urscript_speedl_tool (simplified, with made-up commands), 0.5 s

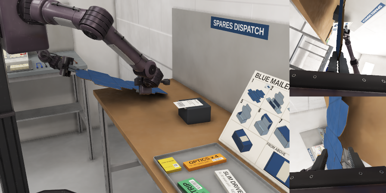R -46 461 1447, -33 40 85, 1 91 -42, 50. L -394 450 1716, 72 7 -69, 27 -94 20, 3. Base. Camera 1447, -1 34 94, 100 3 0

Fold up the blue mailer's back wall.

right: speedl(in_tool([-0.020, 0.026, 0.134, 0.60, -0.30, 0.32]), a=5)
right: rq_move(172)
left: speedl(in_tool([0.000, 0.000, 0.001, 0.00, 0.00, 0.00]), a=5)
left: rq_move(254)
set_base([0.000, 0.000, 0.000])
